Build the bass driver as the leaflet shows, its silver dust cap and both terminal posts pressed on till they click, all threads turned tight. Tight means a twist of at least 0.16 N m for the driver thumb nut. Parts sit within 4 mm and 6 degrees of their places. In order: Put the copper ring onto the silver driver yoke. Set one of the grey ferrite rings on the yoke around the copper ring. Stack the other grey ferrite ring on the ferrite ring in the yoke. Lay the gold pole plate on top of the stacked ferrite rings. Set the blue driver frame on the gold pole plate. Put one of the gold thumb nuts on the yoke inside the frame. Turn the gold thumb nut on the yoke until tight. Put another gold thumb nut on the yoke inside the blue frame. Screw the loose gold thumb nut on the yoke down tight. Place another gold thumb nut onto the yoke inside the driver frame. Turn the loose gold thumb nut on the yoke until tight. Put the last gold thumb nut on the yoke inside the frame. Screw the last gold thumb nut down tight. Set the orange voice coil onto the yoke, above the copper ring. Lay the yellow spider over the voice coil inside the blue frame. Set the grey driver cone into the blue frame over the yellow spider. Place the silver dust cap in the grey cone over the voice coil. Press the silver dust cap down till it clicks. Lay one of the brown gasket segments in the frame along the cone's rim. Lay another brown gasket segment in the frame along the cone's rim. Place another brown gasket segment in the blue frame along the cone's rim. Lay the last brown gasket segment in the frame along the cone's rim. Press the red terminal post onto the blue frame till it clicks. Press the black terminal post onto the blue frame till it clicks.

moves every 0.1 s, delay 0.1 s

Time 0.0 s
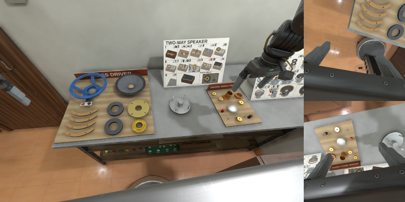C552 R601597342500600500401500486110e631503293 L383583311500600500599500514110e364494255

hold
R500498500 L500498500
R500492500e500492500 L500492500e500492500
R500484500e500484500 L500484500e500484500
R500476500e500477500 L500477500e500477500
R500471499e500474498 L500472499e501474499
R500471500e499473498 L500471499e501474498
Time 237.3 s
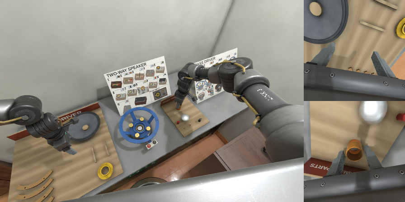C552 R549679380500600500449500414047e576574337 L400660305500600500555500416088e355559279

R500500500500500500497
hold
R500500500500500500497
hold
R500500500500500500497
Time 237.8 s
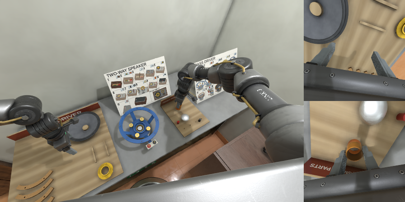C552 R549679380500600500449500414038e576574337 L400660305500600500555500416088e355559279

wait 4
R500490499
R497478498e507480503
R489464493
R480458486
R469460479
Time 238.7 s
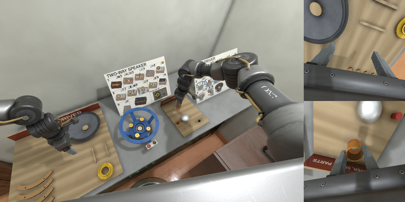C552 R547672379500600500449500414038e578569337 L400660305500600500555500416088e355559278

R461465474
R456470471
R455472470
R453475469e474486505
R452478468
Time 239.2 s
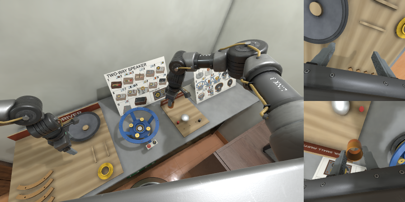C552 R529656367500600501449501414038e576559339 L400660305500600500555500416088e355559279

R451483467
R450488467e462492501
R449494467e454491500
R449499466e453494497
R449504466
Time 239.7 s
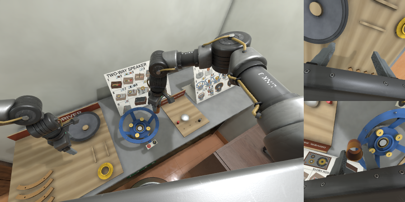C552 R505648352500600501449501414038e559554340 L400660305500600500555500416088e355559279

R451509468
R458520473
R469531479
R483533488
R493527495
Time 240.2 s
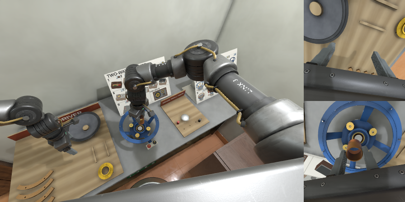C552 R484655338501600500449501414038e539561337 L400661305500600500555500416088e356559279

R499515499
hold
hold
hold
R500509501
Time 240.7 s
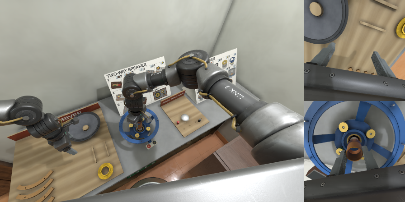C552 R482663336500600500449500414038e536566335 L400661305500600500555500416088e355559279

R501518501
R501525500
R501523500e496513496
R500520499e495511496
R500516499
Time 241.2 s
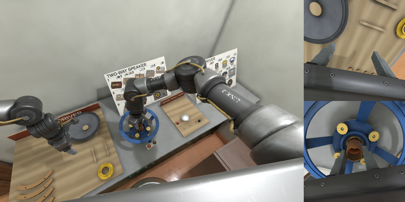C552 R482670336500600500449500414038e535572333 L400661305500600500555500416088e355559279

R500510500
R501505500
R501501500
hold
hold
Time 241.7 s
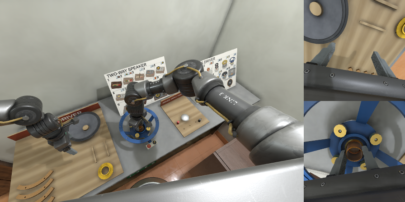C552 R482675337500600500449500414038e534574333 L400660305500600500555500416088e355559279

R500501500500500500510 L503491498500500500472
L509485494
L523493486500501500500
R501500500 L536510478500502500500
L545523472e524523529
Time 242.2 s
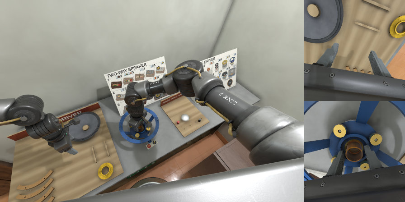C552 R482675336500600500449500414048e534574333 L406658301500600500554500416066e356558280

R501498501 L547526471500502500500
R500493500 L547527470500502500500
R500485500 L546527470500502500500
R500475500 L545526470500502499500
R500468500 L542524472500502499500
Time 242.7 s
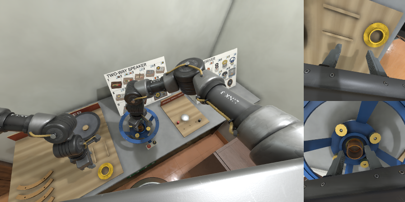C552 R482671336500600500449500414048e535573333 L427670287499600500552500414060e371572294

R500465500 L534518479500502500500
R500466499 L524513486
R500473500e502480504 L512507493
R500481500e501484503
hold
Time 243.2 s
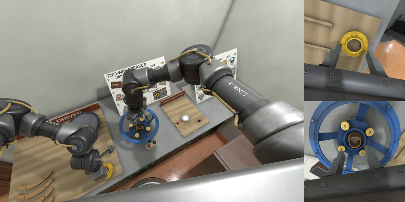C552 R482656337500600501449500414048e537562336 L439677279500600500550500413060e387585301

R500496499 L499499500
R500499500
hold
hold
L500506500
